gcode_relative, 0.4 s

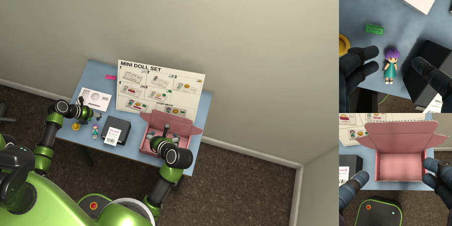R 483 -140 1152, 56 16 -82, 28 -96 0, 71, tips 0 -45 145, 12 44 147, -12 44 147. L 475 245 879, 18 -11 -98, 54 -82 20, 44, tips 0 31 145, 12 -30 147, -12 -30 147. Base. Camera 57 -289 2477, 37 12 -92, 45 -89 6

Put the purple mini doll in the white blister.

T1 G91 G1 X0.0 Y0.0 Z0.0 A0.0 B0.0 C0.0 S71.7
T2 G91 G1 X-5.1 Y-10.7 Z-6.2 A-1.6 B3.5 C-2.1 S44.2
